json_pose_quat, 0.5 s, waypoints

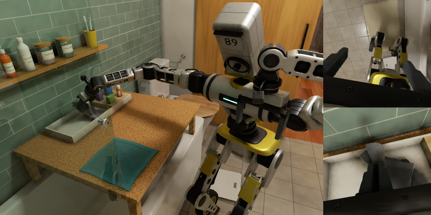R 436 -757 126, 27 -68 -69, -93 -37 0, 8. L 260 176 315, 0 0 -100, 0 -100 0, 110. Base. Camera 816 389 689, -57 -66 -49, -74 67 -4
{"right": {"position": [0.436, -0.757, 0.126], "rotation": [0.223, 0.759, -0.517, 0.328], "gripper": 0.008}, "left": {"position": [0.260, 0.176, 0.315], "rotation": [0.000, -1.000, 0.000, -0.001], "gripper": 0.110}, "base": [0.000, 0.000, 0.000]}

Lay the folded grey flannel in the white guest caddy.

{"right": {"position": [0.506, -0.724, 0.067], "rotation": [0.222, 0.759, -0.517, 0.328], "gripper": 0.004}}
